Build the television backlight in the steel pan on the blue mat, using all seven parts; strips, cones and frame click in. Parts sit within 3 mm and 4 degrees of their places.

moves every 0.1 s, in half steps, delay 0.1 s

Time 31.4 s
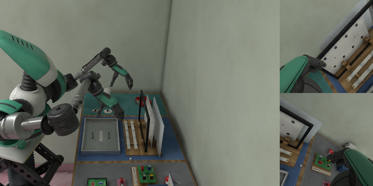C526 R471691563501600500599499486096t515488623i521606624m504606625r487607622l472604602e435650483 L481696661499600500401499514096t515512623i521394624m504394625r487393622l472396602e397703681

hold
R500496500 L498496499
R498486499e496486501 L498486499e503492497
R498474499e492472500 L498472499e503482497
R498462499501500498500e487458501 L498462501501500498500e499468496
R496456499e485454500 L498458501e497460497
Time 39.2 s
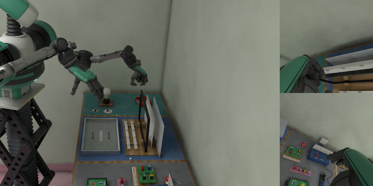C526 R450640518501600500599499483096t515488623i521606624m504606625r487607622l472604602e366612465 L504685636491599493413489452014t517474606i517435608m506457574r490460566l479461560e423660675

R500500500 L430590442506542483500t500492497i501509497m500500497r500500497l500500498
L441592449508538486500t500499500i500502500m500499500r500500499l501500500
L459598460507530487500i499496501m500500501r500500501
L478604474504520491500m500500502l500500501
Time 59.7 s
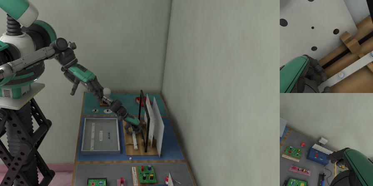C526 R450640518501600500598499483096t515488623i521606624m504606625r487607622l472604602e365612465 L504756623506600501401506488005t518468606i518440607m506457571r491460563l479461557e410680664

Lm500500497r500499498l500499498
L500496500m500499498r499499498
L500488500l500499499
L490476499
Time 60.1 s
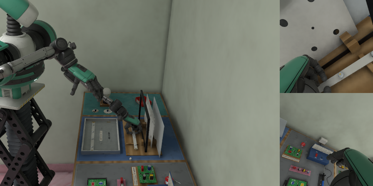C526 R450640518501600500598499483096t515488623i521606624m504606625r487607622l472604602e365612465 L504756623506600501401506488004t518467606i518440608m506456567r490459560l479460555e409680664

L474462497
L446460494e469498548
L416470490e454502556
L393488489e443506553
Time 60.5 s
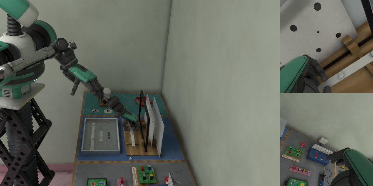C526 R450640518500600500599499483096t515488623i521606624m504606625r487607622l472604602e365612465 L498749622506600501401506488004t518467606i518440608m506456567r490459560l478459554e406680670

L385504489e436508545
L397516490e444506531
L420532491e457508516
L446536494e472508503
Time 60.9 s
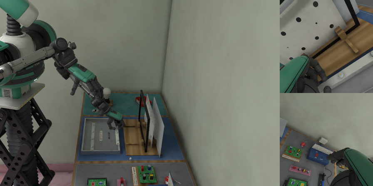C526 R450640518501600500598499483096t515488623i521606624m504606625r487607622l472604602e365612465 L476749620506600501401506488004t518467606i518440608m506456567r490459560l478459554e393681680

L469532498
L486520498
L494508498
hold
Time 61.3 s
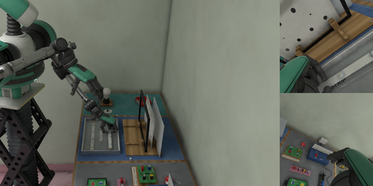C526 R450640518501600500598499483096t515488623i521606624m504606625r487607622l472604602e365612465 L468755620506600500401506488004t518467606i518440608m506456567r490459560l478459554e389682681

hold
hold
L500506500
L501512498
L499514498
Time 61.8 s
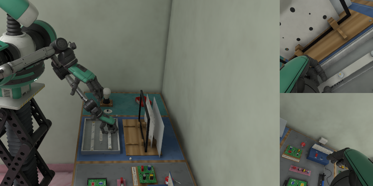C526 R450640518501600500598499483096t515488623i521606624m504606625r487607622l472604602e365612465 L468756619506600500401506488004t518467606i518440608m506456567r490459560l478459554e389683680

L499510498
hold
hold
hold
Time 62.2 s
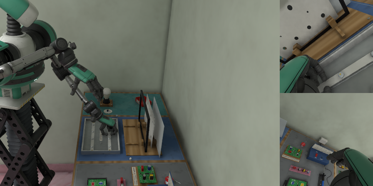C526 R450640518501600500598499483096t515488623i521606624m504606625r487607622l472604602e365612465 L468758619506600500401506488004t518467606i518440608m506456567r490459560l478459554e389683679

Lt500499500i500501500
Lt500501500i500499500
Lt500502500
Lt500503500i500498500
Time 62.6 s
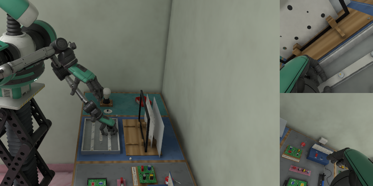C526 R450640518501600500598499483096t515488623i521606624m504606625r487607622l472604602e365612465 L467758619506600500401506488005t518467606i518440608m506456567r490459560l478459554e389683679

Lt500502500
Li500498500
L502492501
L502486501i499498500
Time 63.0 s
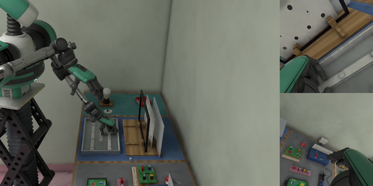C526 R450640518501600500598499483096t515488623i521606624m504606625r487607622l472604602e365612465 L467758619506600500401506488008t518470606i518439608m506456567r490459560l478459554e389683679

L500488500t500499500m500500502r500500502l500500502
Lm500501505
Lm500501505r500500502
L500500500m500500504r500500502l500500502
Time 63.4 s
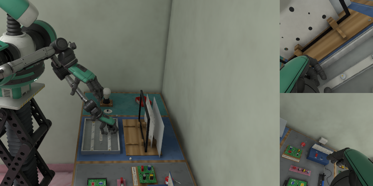C526 R450640518501600500598499483096t515488623i521606624m504606625r487607622l472604602e365612465 L468756619506600500401506488008t518469606i518437608m506456569r490459561l478459556e389683680

Lt500498500i501503500m500500503r500501504l501502504
L500502500500502508500t500495500i501505500
L498504499498504516500i501505500
L498504499497506518500i500505500r500500501
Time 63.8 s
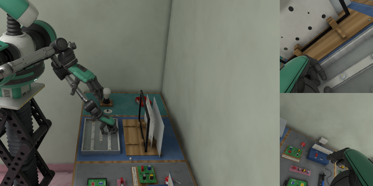C526 R450640518501600500598499483096t515488623i521606624m504606625r487607622l472604602e365612465 L467757619503600500401503488004t518467606i518439608m507457574r490460565l479461559e389683680

L498506499497506518500i500505500
L498510499499502512500t500499500i501505500
L498514501t500498501i501505500
L496518501t499497500
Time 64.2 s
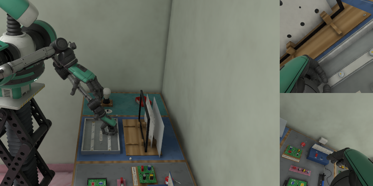C526 R450640518501600500598499483096t515488623i521606624m504606625r487607622l472604602e365612465 L467758619492600499401492491000t518464606i519446607m507457574r490460566l479461560e392682680

L492520498t500497500
Lt500496500
L490518499
Lt500496500
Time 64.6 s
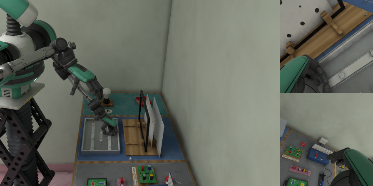C526 R450640518501600500599499483096t515488623i521606624m504606625r487607622l472604602e365612465 L467758619493600499401493491000t517461606i520448606m507457574r490460566l479461560e392682679

Lt501497498i500502500l500500499
L492512500t502492495i501506497m500500499r500500499
L496482499t501496497i500503499
L500446500501502502500t500503500i499496501
L506424500t500507501i499492501m500500501r500500501e512480526
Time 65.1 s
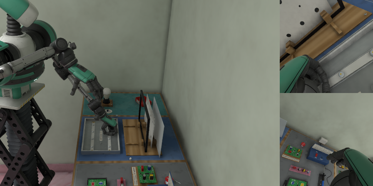C526 R450640518501600500598499483096t515488623i521606624m504606625r487607622l472604602e365612465 L467757619491600499401491491000t518459605i520448606m507457574r490460565l478461559e392682680

L502430501t500507501i499492501l500500501e513480522
L500458500i499495501
hold
hold
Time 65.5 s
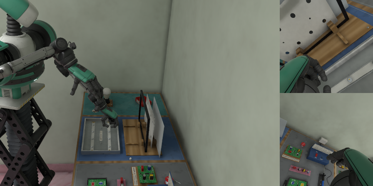C526 R450640518501600500598499483096t515488623i521606624m504606625r487607622l472604602e365612465 L467744619492600500401492492003t518466606i518440607m507457575r490460566l478461560e394678684

hold
hold
Lt500503505i499495507l501500500
Lt500515515i497482516
